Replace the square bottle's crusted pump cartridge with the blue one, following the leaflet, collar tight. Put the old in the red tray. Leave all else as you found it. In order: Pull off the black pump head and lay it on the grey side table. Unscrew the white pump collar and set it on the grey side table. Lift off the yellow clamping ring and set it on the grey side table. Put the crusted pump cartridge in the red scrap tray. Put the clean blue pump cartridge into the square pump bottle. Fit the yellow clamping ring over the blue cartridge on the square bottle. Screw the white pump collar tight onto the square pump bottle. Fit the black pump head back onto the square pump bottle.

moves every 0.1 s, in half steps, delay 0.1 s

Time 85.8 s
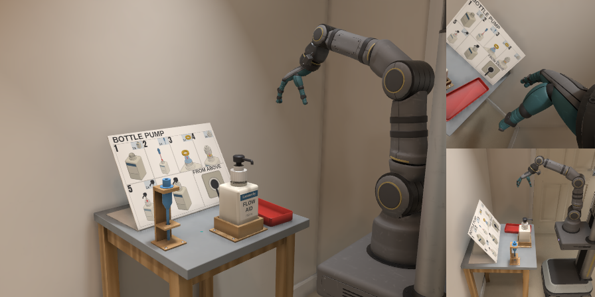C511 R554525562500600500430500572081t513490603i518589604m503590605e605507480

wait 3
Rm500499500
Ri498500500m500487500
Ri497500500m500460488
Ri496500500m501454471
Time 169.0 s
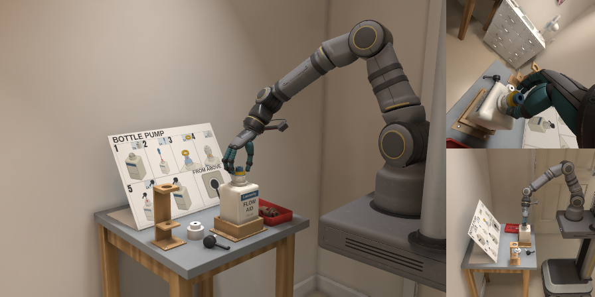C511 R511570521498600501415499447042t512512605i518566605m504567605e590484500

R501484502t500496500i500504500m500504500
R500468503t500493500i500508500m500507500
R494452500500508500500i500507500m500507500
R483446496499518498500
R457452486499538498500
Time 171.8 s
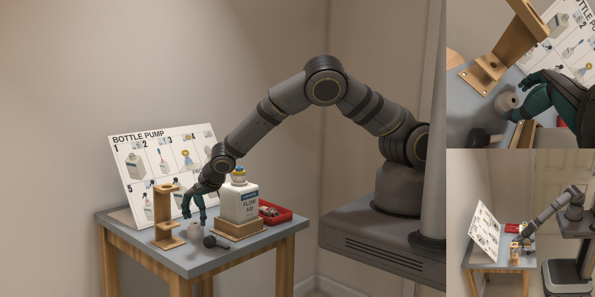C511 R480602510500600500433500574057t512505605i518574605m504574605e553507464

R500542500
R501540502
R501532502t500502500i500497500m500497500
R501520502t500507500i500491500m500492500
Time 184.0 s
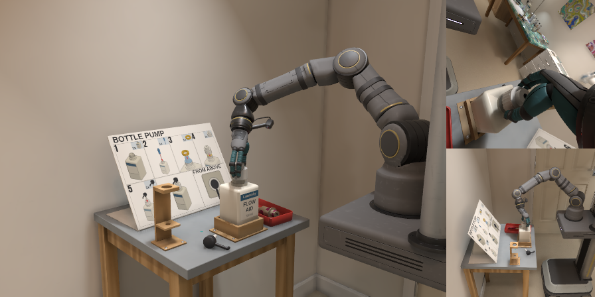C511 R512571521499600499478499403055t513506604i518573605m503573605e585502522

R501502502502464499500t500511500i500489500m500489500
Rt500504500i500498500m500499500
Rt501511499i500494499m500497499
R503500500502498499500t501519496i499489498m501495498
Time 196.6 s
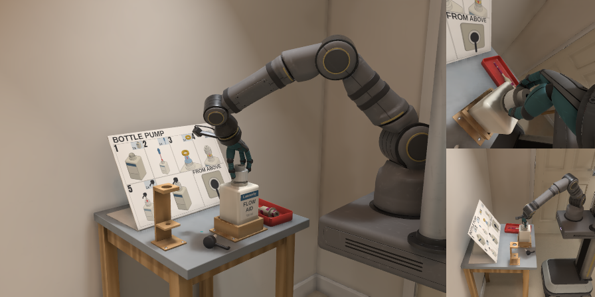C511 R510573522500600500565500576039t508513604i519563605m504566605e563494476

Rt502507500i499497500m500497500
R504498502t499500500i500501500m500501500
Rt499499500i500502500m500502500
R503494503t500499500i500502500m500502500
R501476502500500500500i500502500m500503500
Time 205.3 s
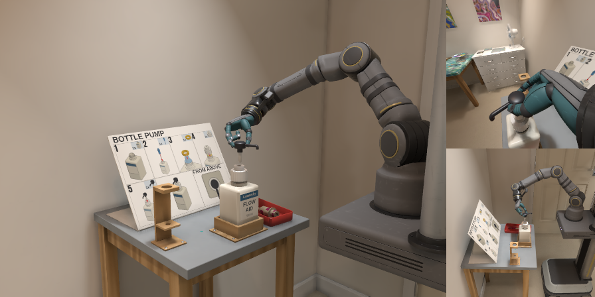C511 R511552523510564424401500487017t513518604i513557605m505538552e591497519

hold
hold
R499500498
R497502497501500502500
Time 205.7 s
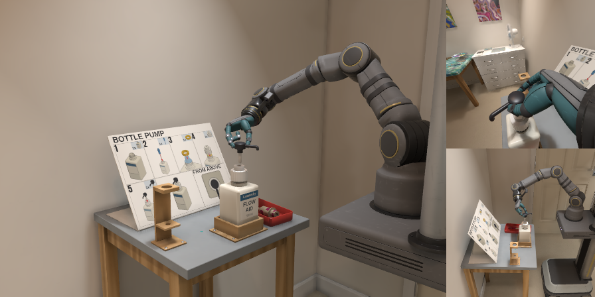C511 R511552523510564424401500487017t513518605i513557605m505538552e591497519

R496506495
R497512497
R499516498
R500516500
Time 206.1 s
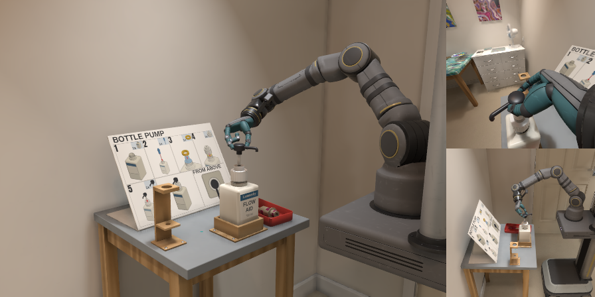C511 R510554522509565425401500487017t513518605i513557605m505538552e590497519

R501512502
hold
hold
hold
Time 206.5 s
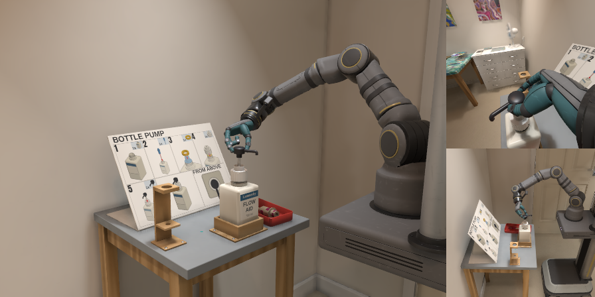C511 R510555522509565425401500487017t513518605i513557605m505538552e590498520

hold
R503502500500510500500
R503504500500522500500
R504506499500538500500
R506508498500548500500
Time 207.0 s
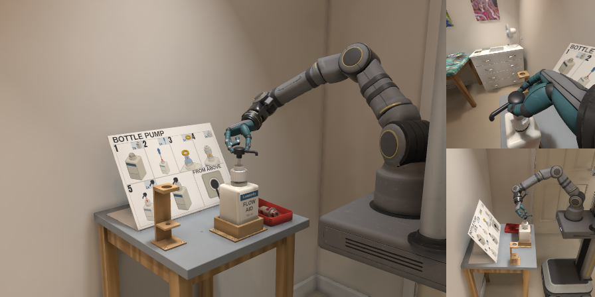C511 R511556522506565424400500491018t513518605i513557605m505538552e591496519

R507512499500548500500
R506514500500542500500
R504514502500528500500
R503512503502518499500t500516496i501485496
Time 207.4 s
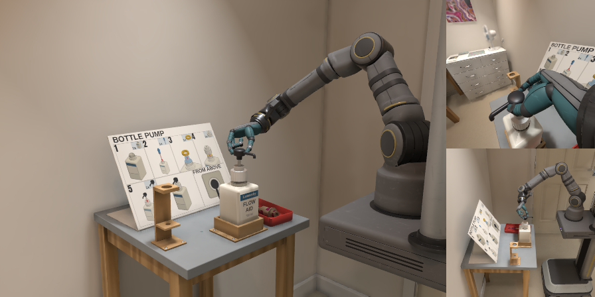C511 R511557522487565425401499517017t514518605i513557605m505538552e597490514

R501508502
hold
R500502500500500500500
Rt500514497i502486496
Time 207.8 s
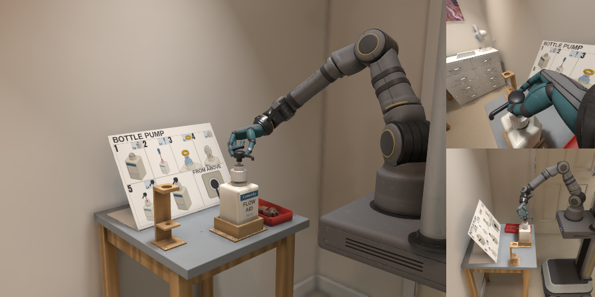C511 R511559522481565427403499524017t513518604i512558605m505538552e598489512

hold
Rt500513497i502487496
Rt500507499i501493499
R501498502t500501500i500500501
Rt500499500i500501500
Rt500498500i500501500
R500498500t500498500i500501499
Rt500497500i500502500
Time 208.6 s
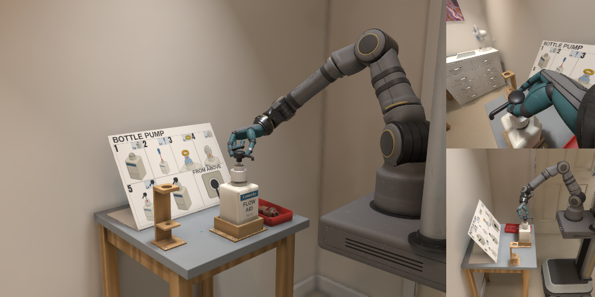C511 R511558522481565427403500524021t513516605i512560606m505538552e598489512

Rt500495500i500507500m500499504
Rt499497500i500506500m500498506
Rm500499507
Ri501501500m500500505
R501494502500502500500m500500504
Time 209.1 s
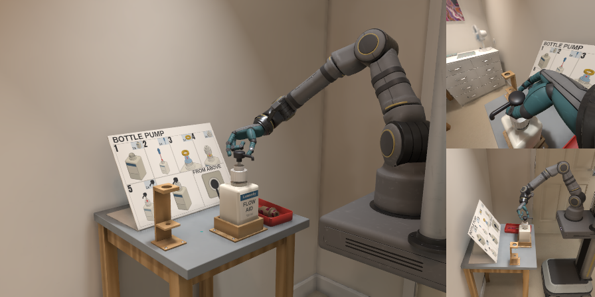C511 R511558522481565427403500524026t513512605i512566605m505536558e598489512

R501488502498504501500t500505500i500496500m500500503
R501482502497506500500i500495500
R503478503497506500500t500505500i500495500
R503478503499506498500t500505500i500494500
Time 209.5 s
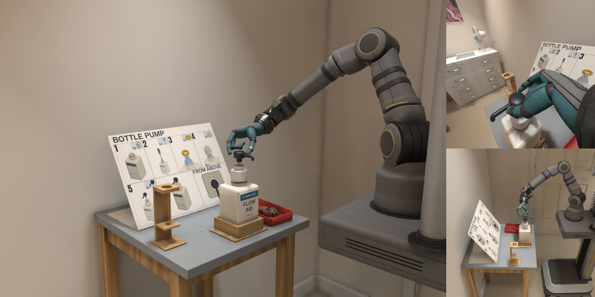C511 R511557522480565426403499526022t513515605i513564605m505536562e598488511

R504480505499506498500t500504500i500495500
R503486503t500504500i500494500
Rt500505500i500494500
Rt500505500i500494500
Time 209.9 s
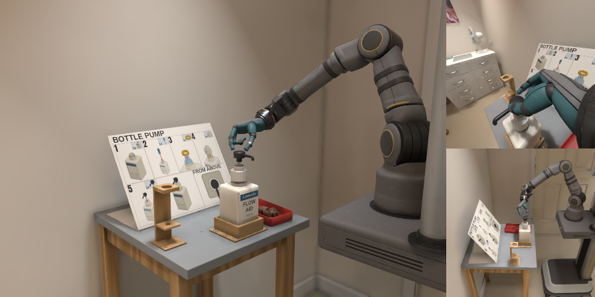C511 R511554522478564427404500529015t513520605i513558606m505536562e599486508

Rt500505500i500494500
R501502502t500505500i501494500
R501504502t500505500
R501506502t500505500
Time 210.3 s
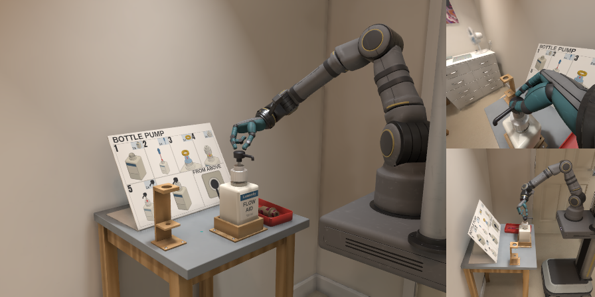C511 R511553523478564427404500529005t513526605i513550606m505536562e599486508

R500506500t500504499i500495499
R500508500t500509497i501490497m500500498
R500510500t500501500i499500500m500501500
R498512501
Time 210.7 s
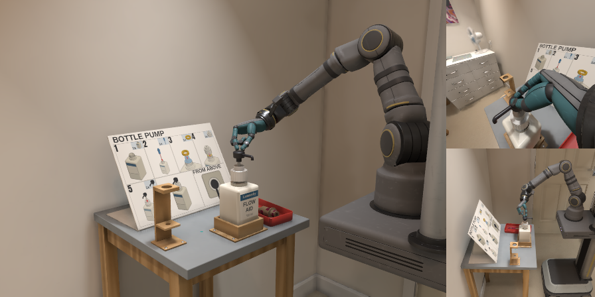C511 R511554522478564427404501529000t514531604i514544605m505536562e599486508

R498516501t498499501i499506501m500500501
R498520501
R500522500i499508502
R498522501t497500500i498509503
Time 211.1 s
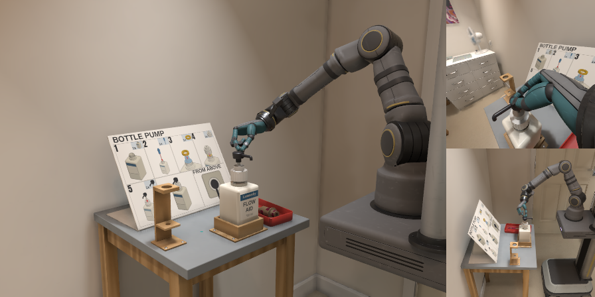C511 R511555522478564426404500529000t514531605i514543604m505537562e599487509

R498518501i498509503
R498516501i498510503
R498516501t497500499
Ri498511502
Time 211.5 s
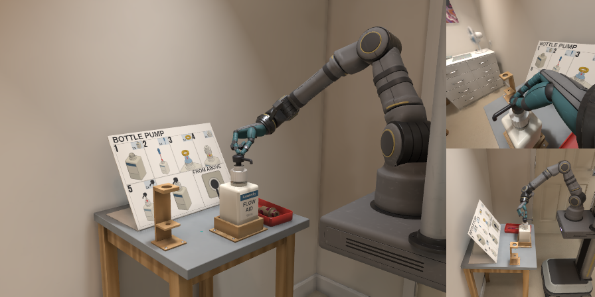C511 R511557522478564426404500529000t514531605i514544604m505537562e599488510

Ri498512503
Ri497513503
Rt498502499i498508502
Rt500507498i499500500m500500499
Ri500499499m500500497
R498506501t499501500i499504501m500500498
R498494501t498483502i497522504m500500499
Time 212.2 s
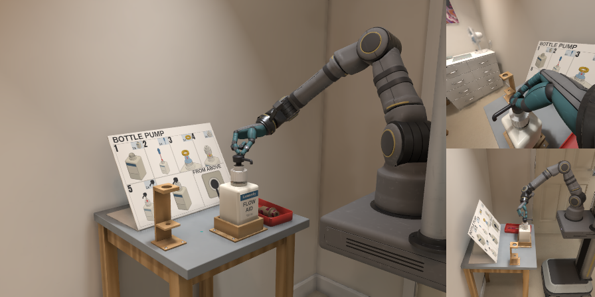C511 R511558522478564426404500529000t514530604i515543603m505537561e599488511

R501472507t498466501i498537503m500500502
R503448516t499461499i498542501
R506430529i500533495
R512424539i500514496
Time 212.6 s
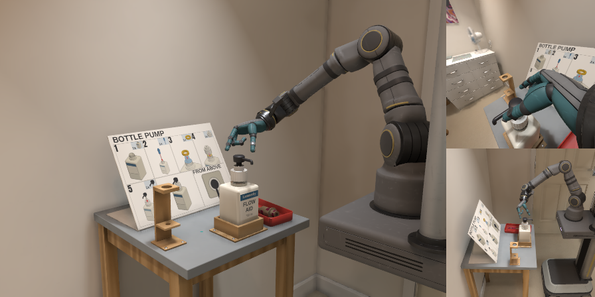C511 R512553524478564427404500529049t512497605i512581606m505537562e599487509

R516426550
R517428554
R516438550
R512450539i500500501
